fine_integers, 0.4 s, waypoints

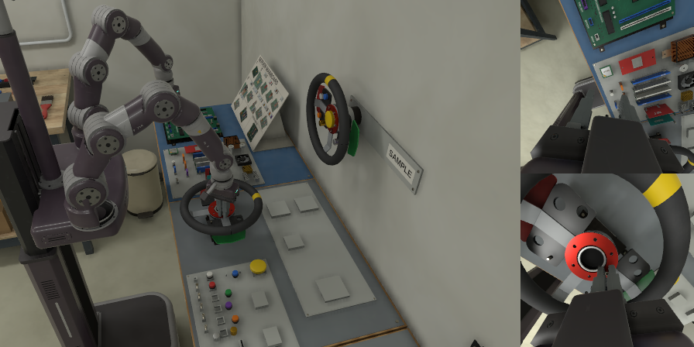R 442 -129 967, 0 0 -100, 79 -61 0, 7. L 333 393 1063, 1 0 -100, 87 -50 1, 46. Base. Camera 247 -1178 1951, 23 76 -61, 96 -28 2
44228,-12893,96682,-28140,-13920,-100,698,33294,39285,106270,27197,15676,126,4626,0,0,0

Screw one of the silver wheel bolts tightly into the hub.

44290,-12923,96628,-31349,1086,-34,29,33301,39245,106283,27193,15710,113,4626,20,-18,-1
